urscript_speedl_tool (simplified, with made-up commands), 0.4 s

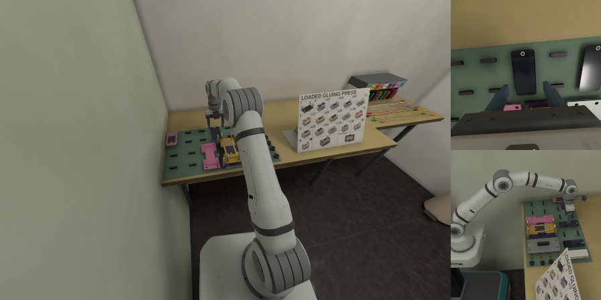R -55 534 718, 0 100 0, 98 0 20, 67. Camera 1456, 0 72 70, 100 0 0

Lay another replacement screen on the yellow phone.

speedl(in_tool([0.009, -0.003, 0.056, 0.00, 0.00, 0.00]), a=5)
rq_move(99)
